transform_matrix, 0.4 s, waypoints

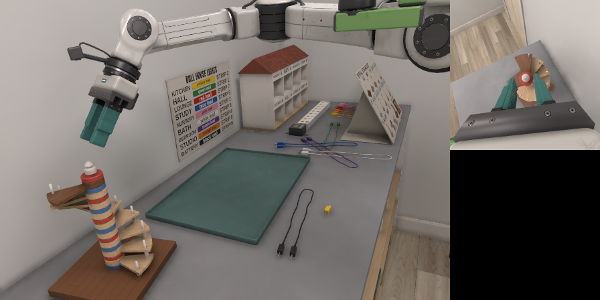R 896 297 314, 17 58 -80, 96 -27 0, 36. Base. Camera 351 672 509, 51 -77 -38, -85 -51 -10
matrix: 0.218 0.962 0.167 0.896 0.765 -0.275 0.582 0.297 0.606 0.001 -0.796 0.314; gripper: 0.036
base: 0.000 0.000 0.000

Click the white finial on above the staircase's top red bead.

matrix: 0.218 0.962 0.166 0.884 0.766 -0.274 0.582 0.257 0.605 0.001 -0.796 0.369
